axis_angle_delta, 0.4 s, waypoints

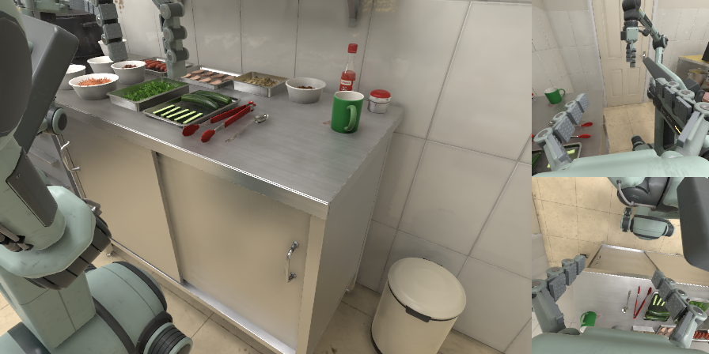R 252 -233 1161, 1 2 -100, 6 100 3, 116. L 351 112 1209, -13 -99 -7, -98 12 17, 116. Camera -22 -610 1273, 70 46 -55, 55 -83 1

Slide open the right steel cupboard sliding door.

right position: 5.9 -4.1 -3.6; rotation: 0.43 -0.19 -0.88 25.1
left position: 0.0 0.0 0.0
